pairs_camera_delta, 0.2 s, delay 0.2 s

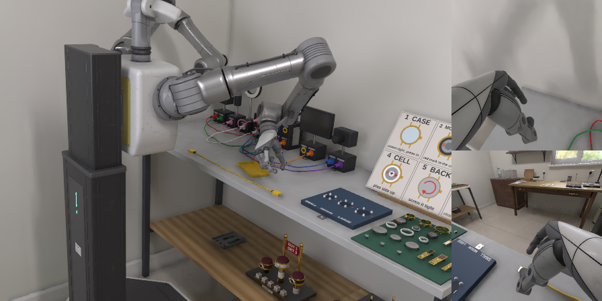R 179 68 1628, 41 91 -8, -63 22 -75, 18, tips 16 27 122, 18 75 123, 7 47 80, -11 43 72. L -162 -231 2102, 9 60 80, 97 11 -20, 17, tips 16 -28 123, 17 -74 124, 7 -47 80, -11 -43 71. Base. Camera 655, 6 -95 -32

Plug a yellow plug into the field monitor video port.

R: position x=-28 y=+27 z=+28 rotation rx=-0.5 ry=+10.0 rz=+3.4 thumb thumb_x=+0 thumb_y=+0 thumb_z=+0 index index_x=+0 index_y=-1 index_z=+0 middle middle_x=+0 middle_y=+0 middle_z=+0 ring ring_x=+0 ring_y=+0 ring_z=+0 | L: position x=-10 y=-3 z=+3 rotation rx=+0.2 ry=-1.5 rz=+0.2 grip=-1 thumb thumb_x=+1 thumb_y=+0 thumb_z=+0 index index_x=+0 index_y=+0 index_z=+0 middle middle_x=+0 middle_y=+0 middle_z=+0 ring ring_x=+0 ring_y=+0 ring_z=-1 | base forward=+0 left=+0 turn_left=+0.0
